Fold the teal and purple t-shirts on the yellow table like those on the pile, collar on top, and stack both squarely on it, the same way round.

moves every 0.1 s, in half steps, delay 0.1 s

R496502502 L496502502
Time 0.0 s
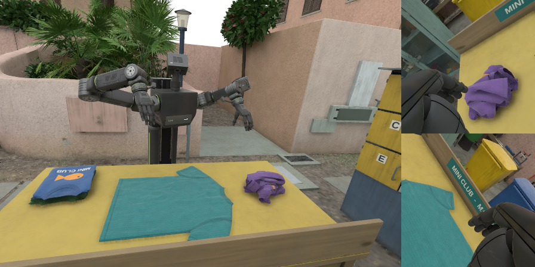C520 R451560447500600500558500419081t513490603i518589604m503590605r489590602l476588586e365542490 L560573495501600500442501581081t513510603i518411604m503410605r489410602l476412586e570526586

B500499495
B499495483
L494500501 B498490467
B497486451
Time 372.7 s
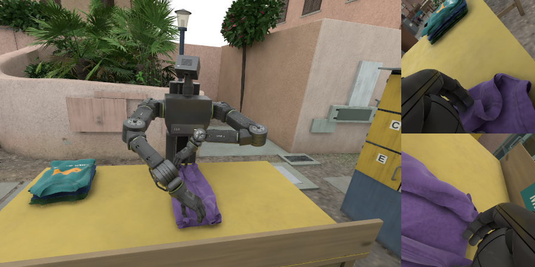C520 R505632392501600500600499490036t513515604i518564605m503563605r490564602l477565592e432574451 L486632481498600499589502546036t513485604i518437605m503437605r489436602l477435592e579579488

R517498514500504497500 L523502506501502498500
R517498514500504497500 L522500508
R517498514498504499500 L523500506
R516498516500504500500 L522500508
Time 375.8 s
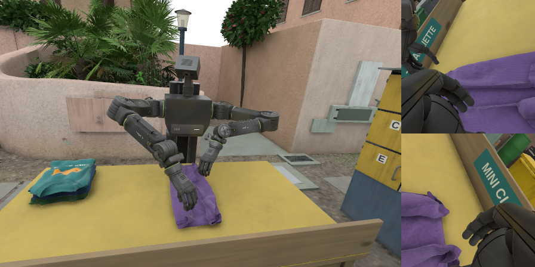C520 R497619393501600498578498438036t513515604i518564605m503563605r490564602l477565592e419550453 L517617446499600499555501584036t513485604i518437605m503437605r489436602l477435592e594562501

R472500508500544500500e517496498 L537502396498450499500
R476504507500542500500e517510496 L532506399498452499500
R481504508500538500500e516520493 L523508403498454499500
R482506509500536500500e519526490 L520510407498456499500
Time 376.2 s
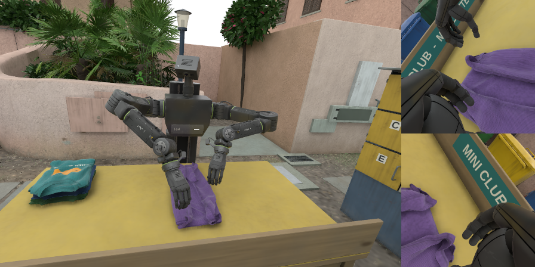C520 R493618394501600498559498419036t513515604i518564605m503563605r490564602l477565592e417546454 L525617427500600499527501596036t513485604i518437605m503437605r489436602l477435592e589562495

R487508510500534500500 L516514412498460499500
R490510512500530500500 L512516416498464499500
R494514513500524500500 L507520423498468499500
R497516513500518500500 L502524432498474499500
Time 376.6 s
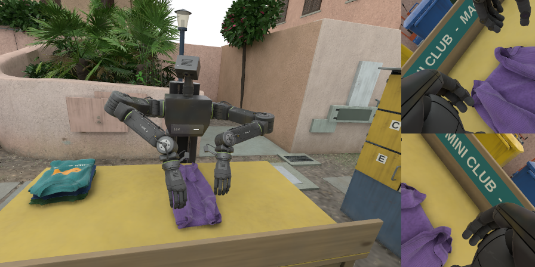C520 R491619395500600498544498410036t513515604i518564605m503563605r490564602l477565592e417547454 L528618412500600499506501600036t513485604i518437605m503437605r489436602l477435592e582564488

R497512510500512500500 L500520453498482499500
hold
hold
hold
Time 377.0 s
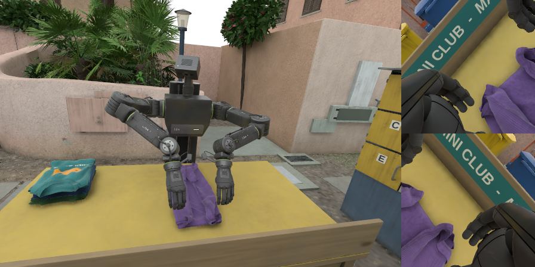C520 R491621396501600498538498407036t513515604i518564605m503563605r490564602l477565592e417547454 L529621405500600499496501600036t513485604i518437605m503437605r489436602l477435592e577565485

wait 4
R496502505
R496504505
L495500503
hold
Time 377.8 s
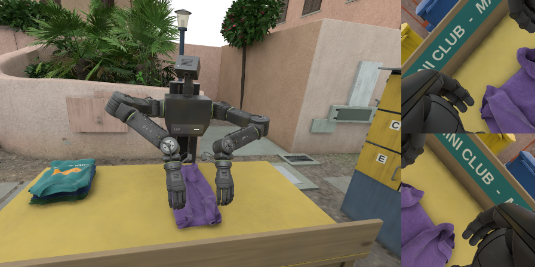C520 R492621396500600498538498407036t513515604i518564605m503563605r490564602l477565592e417547454 L529621404500600499496501600036t513485604i518437605m503437605r489436602l477435592e577566485

R496502505
hold
hold
R499510494 L498510493502500501500
R506518484502500501500 L498518483503500500500
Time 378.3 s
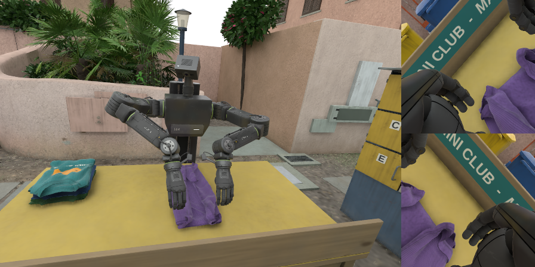C520 R492621396500600498538498407036t513515604i518564605m503563605r490564602l477565592e417548454 L529621404500600499496501600036t513485604i518437605m503437605r489436602l477435592e577566485

R509532476503500503500 L499530473504500501500
R512540473506500502500 L499540470506500499500
R509548479506500502500 L499546473507500501500
R507550485506500502500 L498550480507500501500
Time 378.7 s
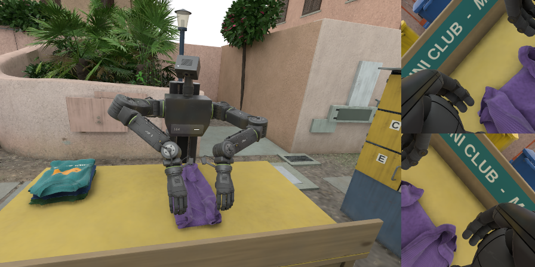C520 R493626392499600501538501407036t513515604i518564605m503563605r490564602l477565592e422552452 L529626400500600501496499600036t513485604i518437605m503437605r489436602l477435592e573569483

R502548491506500502500 L497550487506500499500
R498546496 L498544493506500499500e473526488
R497532500 L497532497
hold
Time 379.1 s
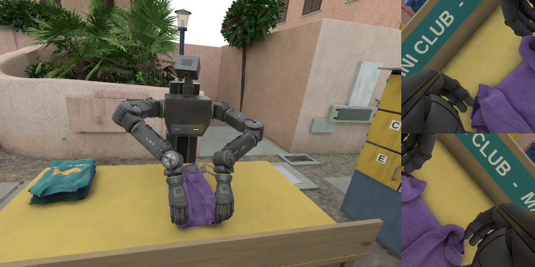C520 R494632390498600504538504408036t513515604i518564605m503563605r490564602l477565592e425556451 L529632397500600505496495600036t513485604i518437605m503437605r489436602l477435592e570572481

hold
R496502505500500500500
hold
hold
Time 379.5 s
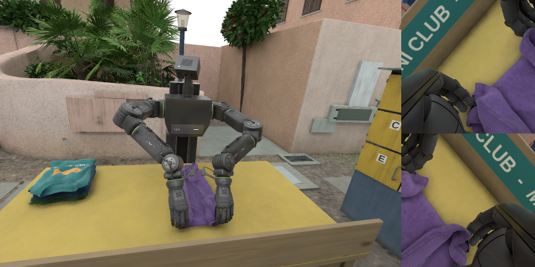C520 R495634390498600504538505408036t513515604i518564605m503563605r490564602l477565592e426558451 L529634397500600506496494600036t513485604i518437605m503437605r489436602l477435592e569572481

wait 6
R496502505 L498502506
R496504505 L498504506
R496508505 L498508506
R496510505 L496510505
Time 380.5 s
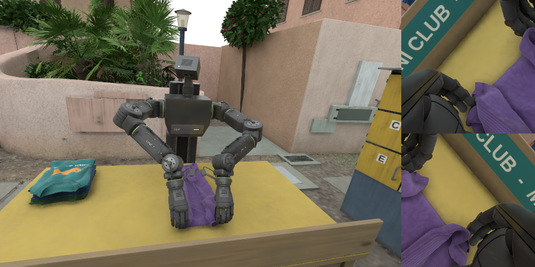C520 R495635390498600505538505408036t513515604i518564605m503563605r490564602l477565592e426558451 L529635397500600506496494600036t513485604i518437605m503437605r489436602l477435592e569572481

R496512505 L496510505
R496510505 L496510505
R496510505 L498510506
R495510506 L498510506
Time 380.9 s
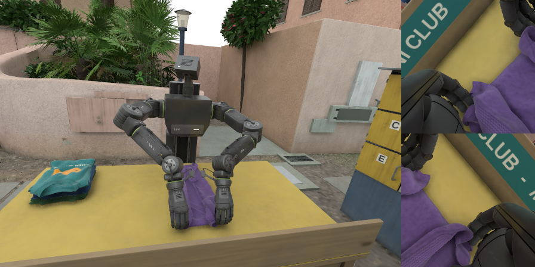C520 R495636390498600505538505408036t513515604i518564605m503563605r490564602l477565592e426559451 L529636397500600506496494600036t513485604i518437605m503437605r489436602l477435592e569573481

R495512506 L498510506
R493512505 L496510505
Rt500501500i500499501
hold
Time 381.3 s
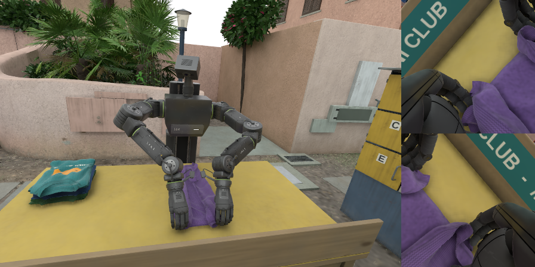C520 R495637390498600504538504408036t513515604i518564605m503563605r490564602l477565592e426560451 L529637397500600505496495600035t513485604i517437605m503437605r489436602l477435592e568573481

R495510503502500501500
hold
Lm500499500
Rm500501500
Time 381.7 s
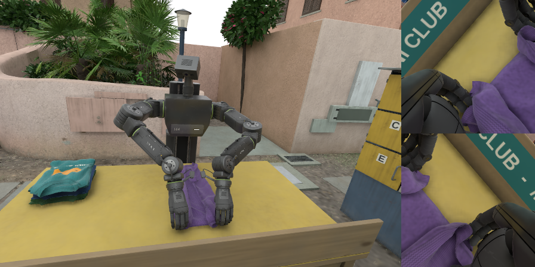C520 R495637390498600504538504408035t513515604i518563606m503563605r490564602l477565592e427560451 L529637397500600505496495600036t513485604i517437605m503436605r489436602l477435592e568574481

R495510506t499501500
hold
Ri500501500 Li501499501m500501500
Rt500505500i500494499m500496500r500495500l500494500 L498506506t500495500i500504500m500505500r500506500l500506500
R494510508i500494500 L498508509
R492510509m500496500r500495500 L497508510i500505500m500505500r500506500l500506500
R491508514t500505500i500496500m500496500r500495500l500495500 L497508513t500496500i500504500m500505500r500506500l500505500
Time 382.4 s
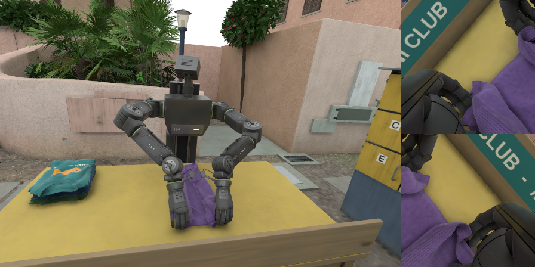C520 R495637390498600504538504408030t512518604i518560605m503560605r490560602l477561592e427560451 L529637397500600505496495600030t513482604i517439605m503439605r489440602l476439592e568574481

R491510514i500494500m500496500r500495500l500495500 Lt500496500i500504500m500505500r500506500l500505500
R491510514t500504500i500494500m500496500r500495500l500495500 L497508513t500496500i500504500m500505500r500506500l500505500
R491510514t500505500i500495500m500496500r500495500l500495500 L497506513t500496500i500504500m500505500r500506500l501505500
R491510514i500494500m500496501r500495500l500495500 L497508513t500496500i500504500m500505500r500506500l501505500
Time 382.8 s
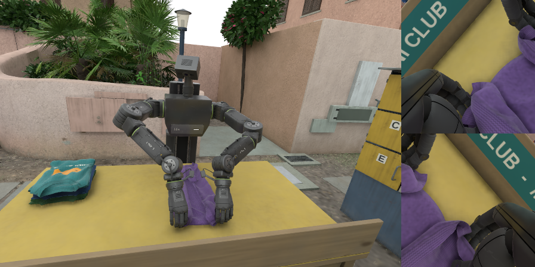C520 R494637391498600504538504408021t512522605i517555606m503556605r490554602l477555592e426559451 L529637398500600505496495600022t513478604i517443605m503445605r489447603l476445592e569573481

R491508514t500504500i500494500m500496500r500495500l500495500 L497508513t500496500i500504500m500505500r500506500l500505500
Rt500505500i500493500m500495500r500495500l500495500 L497508513t500496500i500504500m500505500r500506500l500505500
R493510512t500505500i500492500m500494500r500495500l500495500 L497508513t500496500i500505500m500506500r500506499l500505500
R493510512t500506500i500492499r500495500l500495500 L497508513t500496500i500505500m500506499r500506499l500505500
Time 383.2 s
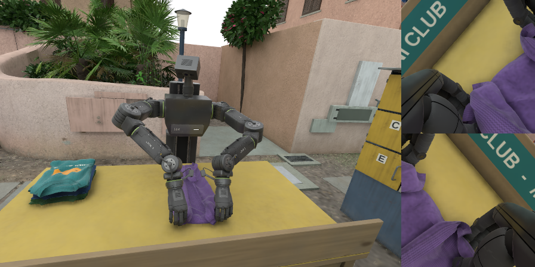C520 R494636392498600504538504408012t513526605i518550606m503551606r490548602l476549592e424559451 L529637400500600505496495600012t513473604i517447605m503450606r489455603l477452592e571573482

R493510512t500506499i500491498m500494499r500495500l500495500 Lt500496500i500505500m500506499r500506500l500505500
Rt500507499i500496498m500493499r500495500l500495500 Lt500495500i500506500m500507499l500505500
R494508508t500502499r500495500l501495500 Lt500494500i500507499l500505500
Ri500498499m500493499r500495500 Lt500498500i500503499m500507499
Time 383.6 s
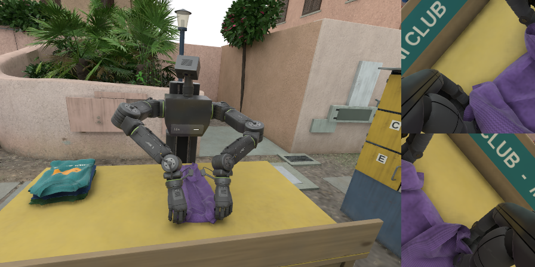C520 R493636393498600504538505408006t513529605i518547606m503547606r490542602l476543592e424559451 L529637401500600505496495600007t513472605i518450607m503454607r489462603l476458592e571573482

Rt500510497i499492498m500497498r500497500 Lt500495499i500505499m500504499
Rt502524490i499485494m501494496 Lt501483495i499511497m501507497
Rt504536482i498479490m501491494 L498508506t503473489i499517494m501509495
Rt504537479i498478489m501490494 Lt504466483i499520491m502512493
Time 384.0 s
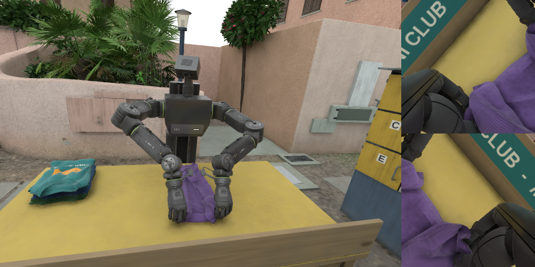C520 R493636394498600504538505408003t514529605i519545606m503545605r490539603l477540592e424559451 L529637401500600505496495600004t512471605i517453606m503456607r489462603l476460592e571573482

hold
Ri497478489
hold
Ri498477489
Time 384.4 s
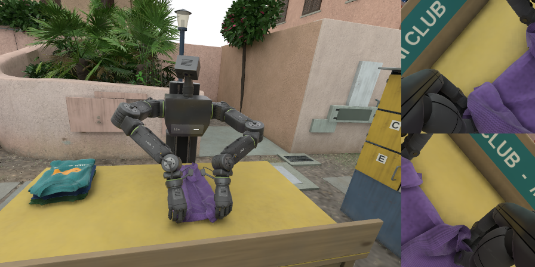C520 R493636394498600504538505408002t514531604i518545606m503546605r490539603l477540592e424559451 L529637401500600505496495600003t511470605i515454606m503455607r489462603l476460592e571573482

Rt504536480m501489495
R495502506 L496500507500500500500
R494488511498500499500t504536479 L496484515497500500500
R492470516496500499500 L494466523496500499500
R491452526494500498500i497476488m500487493 L492446532493500499500
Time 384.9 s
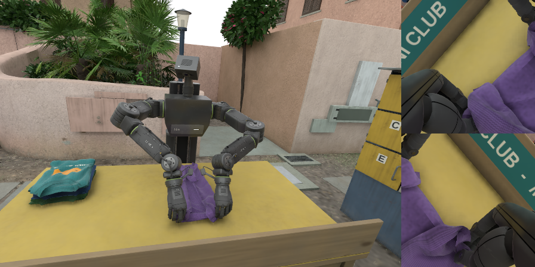C520 R493636394498600504538505408002t514532604i518546606m505547606r490539603l477540592e423558451 L529636402500600505496495600003t511469605i515454606m503455607r489462603l476460592e572573482

R488436539493500496500 L490434541493500499500
R486428548493500496500e485460509 L486428548492500501500
R484428554493500496500t504536479m496488494e484458510 L487428554493500499500
R484430557493500496500e485458511 L486430558493500499500
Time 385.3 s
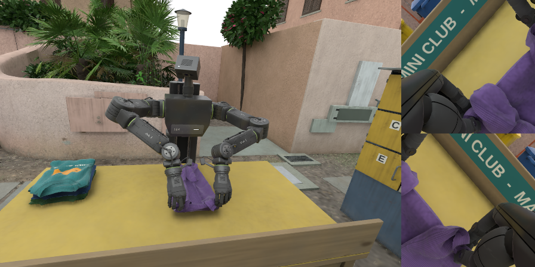C520 R492624400500600499538499408002t514532604i519545606m507546606r490538603l477540592e416550454 L528624408500600499495501600003t511469605i515454606m503455607r489462603l476460592e578567486

R483436561493500496500 L483434561493500499500
R482442563493500496500 L483440564493500499500
R483450561494500498500 L483448561493500499500e529478524
R484458557496500499500 L484458557
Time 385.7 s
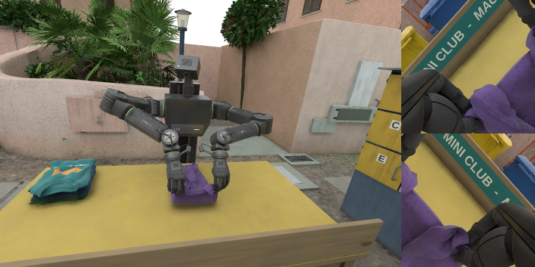C520 R490615408502600495538495408001t513532604i518545606m504546606r490538603l477540592e410545456 L526615416500600495495505600003t511469605i515454606m503455607r489462603l476460592e582563489

R487470544496500499500 L489470545496500499500
R491484529 Li501519492
hold
hold
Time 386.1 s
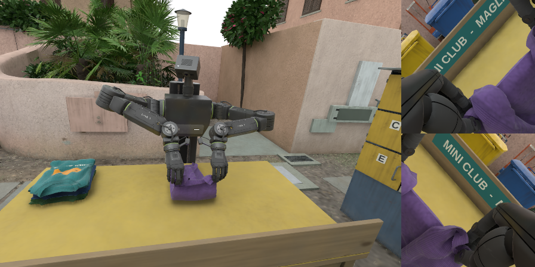C520 R488610414503600493538492408001t513532604i518545606m504546606r490538603l477540592e406542459 L525610423500600493495507600003t511469605i516454606m503455607r489462603l476460592e585560491

hold
Lt505468484
hold
hold
hold
R496502502
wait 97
B495500500
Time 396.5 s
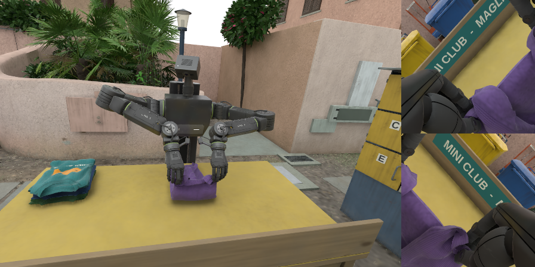C520 R488610415503600493538493408001t513532604i518545606m504546606r490538603l477540592e405542459 L525610423500600493495507600003t512469605i516454606m503455607r489462603l476460592e585560491

B483499500
L495498506 B467498501
B453497502
B443495504
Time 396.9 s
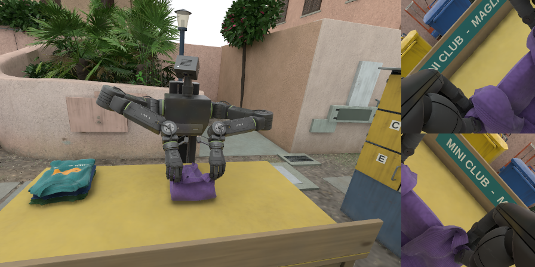C520 R486610425503600493538493408001t513532604i518545606m504546606r490538603l477540592e403542469 L523610433500600493495507600003t512469605i516454606m503455607r489462603l476460592e583560502

B438495501
B444497498
R481516479 B457498499
B472499500
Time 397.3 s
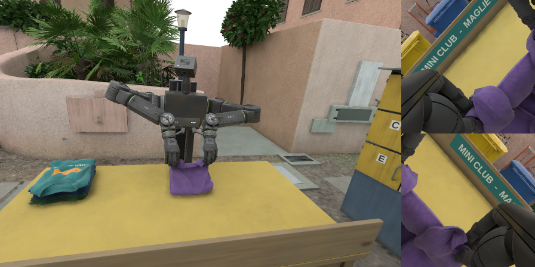C520 R478610449503600493538492408001t513532604i518545606m504546606r490538603l477540592e395544492 L514609457501600492495508600003t512469605i516454606m503455607r489462603l476460592e573560522

hold
hold
hold
hold
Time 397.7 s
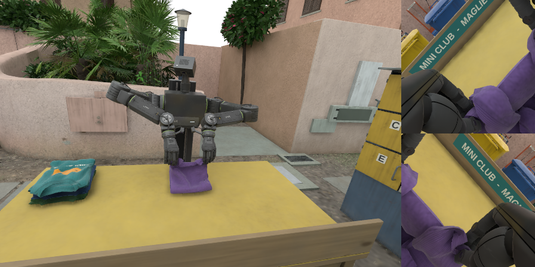C520 R480611450502600493538493408001t513532604i518545606m504546606r490538603l477540592e395544494 L516611458500600493495507600003t512469605i516454606m503455607r489462603l476460592e573561525

hold
hold
hold
hold
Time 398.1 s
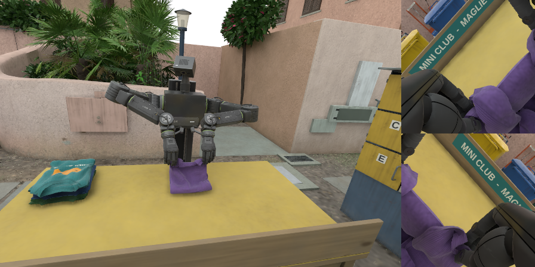C520 R479610451503600493538492408001t513532604i518545606m504546606r490538603l477540592e395543494 L515610459500600493495507600003t512469605i516454606m503455607r489462603l476460592e573560525

hold
hold
hold
hold
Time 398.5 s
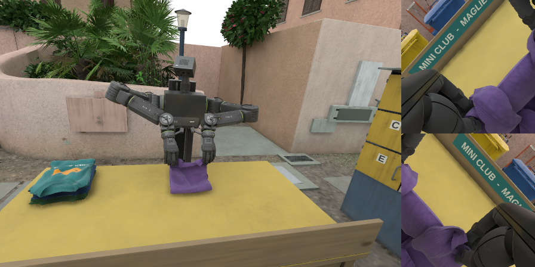C520 R479611450503600493538493408001t513532604i518545606m504546606r490538603l477540592e395544494 L515610459500600493495507600003t512469605i516454606m503455607r489462603l476460592e573560525

hold
R497502503 L496500502
hold
L496500502
hold
R496502505 L497502503
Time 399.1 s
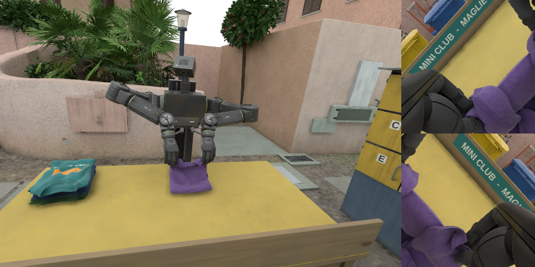C520 R479611451503600493538493408001t513532604i518545606m504546606r490538603l477540592e395544494 L515610459500600493495507600003t512469605i516454606m503455607r489462603l476460592e573560525

R494504513504500501500 L496506515506500499500
R493510528510500503500 L494512526510500500500
R491516539513500506500 L492518538516502500500
R490522546518500507500 L489524545518502500500e526490524
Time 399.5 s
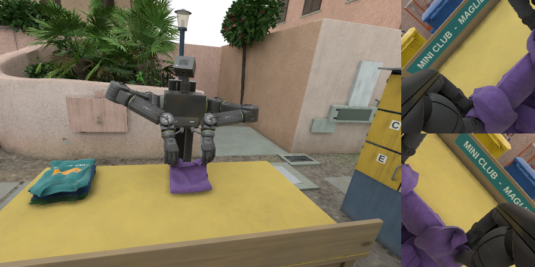C520 R479611453502600496538496408001t513532604i518545606m504546606r490538603l477540592e395543494 L515611461500600496495504600003t512469605i516454606m503455607r489462603l476460592e573560525

R489528551519500508500 L488530549521502499500e525482523
R488534552522500508500 L486536551523500501500e522486521
R486540551524500509500 L486540551524500502500e526500522
R485544550524500509500 L486544548526500500500e522498518
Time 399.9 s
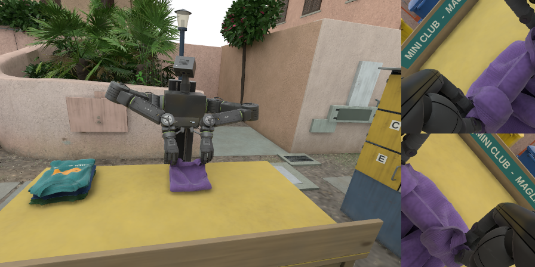C520 R477616462497600508538508408001t513532604i518545606m504546606r490538603l477540592e395544494 L513616470500600508496492600003t512470605i516454606m503455607r489462603l476460592e573558526

R486546545521500509500 L486546545524500502500e522498518
R487546541519500508500 L487546541523500501500e520498517
R489542535518500507500 L489540535518500500500
R490534528513500506500 L491534529516500500500
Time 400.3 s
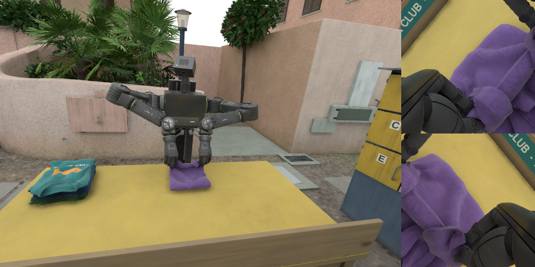C520 R476622469493598517537519409001t513532604i518545606m504546606r490538603l477540592e396545493 L512622477499598519496481598003t512470605i516455606m503455607r489462603l476460592e572558525

R493522518
L495514509
R496506505
hold
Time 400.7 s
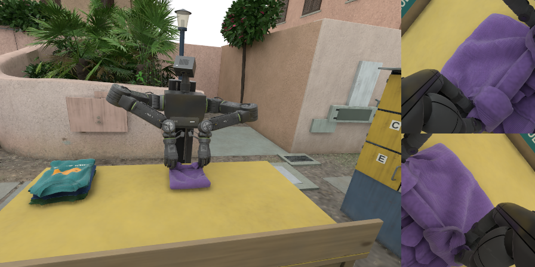C520 R475626472491597522537524410001t513532604i518545606m504546606r490538603l477540592e397547492 L511626480499597524496476597003t512470605i516455606m503455607r489462603l476460592e572559524

hold
L497500500
hold
hold
R497502497 L498500499
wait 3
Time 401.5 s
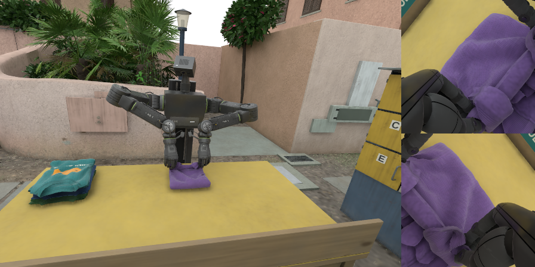C520 R475626472491597522537524410001t513532604i518545606m504546606r490538603l477540592e397547492 L511626479499597524496476597003t512470605i516455606m503455607r489462603l476460592e572559524

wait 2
R496504502 L497506500498500499500
R496510502498500499500 L497512503496500499500
R495514503497500497500 L496516505494500501500
R496516505494500498500 L496518505494500501500
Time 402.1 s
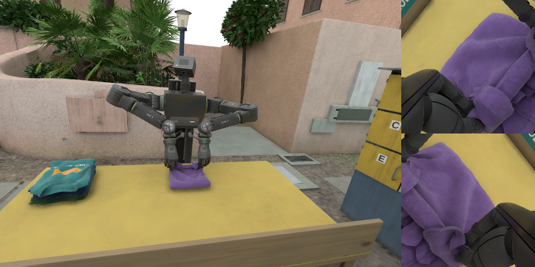C520 R475627472491597521537523410001t513532604i518545606m504546606r490538603l477540592e397548492 L511627480499597522496478597003t512470605i516455606m503455607r489462603l476460592e572560524

R496512505
hold
hold
hold
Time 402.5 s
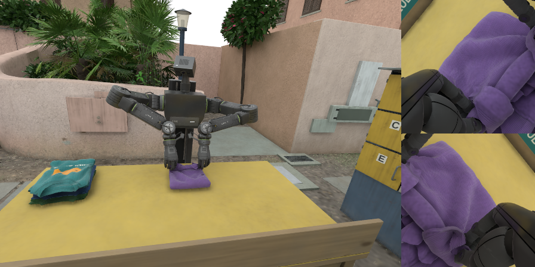C520 R475628472492598519537521410001t513532604i518545606m504546606r490538603l477540592e397548492 L511628480499598521496479598003t512470605i516455606m503455607r489462603l476460592e572561524

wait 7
R496502502498500499500t504532483i497480491m500490495r499502500l499502500 L497502503497500500500t504471486i500515493m501510494r500497500l500498500
R495504503497500497500t501514493i499495497m499501498r499507500l497510501 L496504505496500499500t502488495i501502498m500499498r499490501l498490501
R495504506493500496500t500492499i499513500m499513499r499520501l498520501 L495504509493500499500t501507499i501487499m500486498r500481501l498480501
R494504508491500495500t499484500i499517500r500520500l500521500 L495504509491500498500t501515500i501484500m499487499r500480501l500480500
R494504511491500495500t499480501i499518498m499516499r500518500 L495502512490500500500t501518500i500483499m500484499r501487499
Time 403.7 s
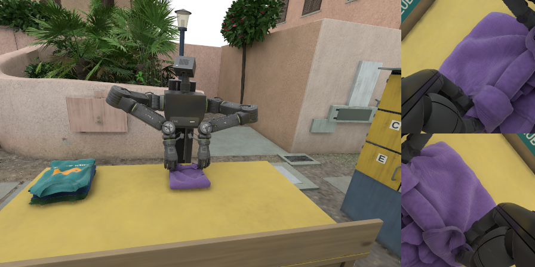C520 R475628473493598517538519409009t513531603i518551606m504553605r488550603l475553593e396549492 L511629481499598518496481598010t512471604i517448605m504447606r488449603l474447593e573561525

R493502512491500495500t499486501i500510499m500509500r501509499l501507499e528494492 L494502513488500498500i500490500m500491500r501492499l501492499
R493502512491500495500t500495500i500503499m500504500r501505499l501504499e530492491 L494502513488500498500t500505500i500497500m500496500r501495499l501495499
R493502512488500495500 L494502513488500498500t500501500
R493502512488500495500r500501500 L495502512490500500500t500499500
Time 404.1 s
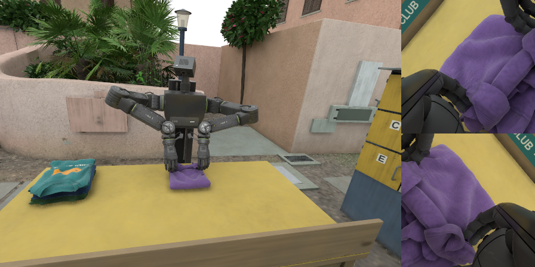C520 R475629474496599512538513408037t512514604i518564605m503564605r489563602l476564592e394549493 L510629482500599512496488599038t513486604i518436605m503436605r490438602l476436592e573562525

R494502511490500497500t500501500 L495500512490500500500
R494502511493500496500 L495500509490500500500
R495502506493500496500 L496502507
R496502505 L496502505494500501500
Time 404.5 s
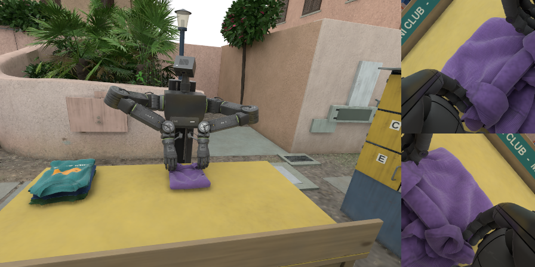C520 R474629476497600507538508408036t512515604i518564605m503563605r489564602l477565591e394550493 L510629484500600507496493600036t513485604i518436606m503437605r490437602l477435591e574562526

hold
hold
hold
hold
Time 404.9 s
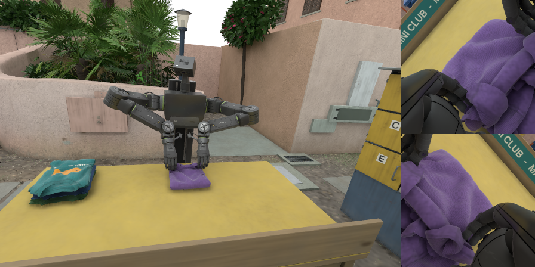C520 R474629476498600505538505408035t513515604i518564605m503563605r489564602l477565591e393550493 L510629484500600505496495600036t513485604i518436606m503437605r490437602l477435591e574563526

R494502508498500499500 L496502507498500499500e526490524
R492502516496500499500 L494502516496500499500e526484524
R490502525494500498500 L492502525e526482524
R490502528493500499500 L490502528493500499500e525482523
R490502528494500498500 L490502528e525486523
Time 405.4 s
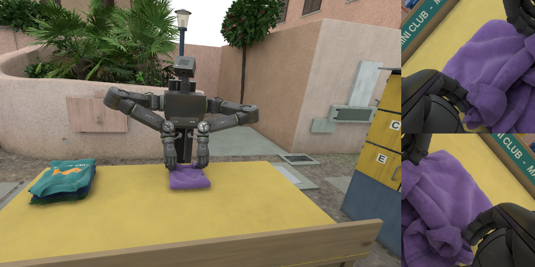C520 R474629478499600503538503408035t513515604i518564605m503563605r489564602l477565591e392551493 L510629486500600503496497600036t513485604i518436606m503437605r490437602l477435591e574560526

R490504525494500498500 L492502525494500498500e525488523
L494502516e525490523
R492502509
L496502505
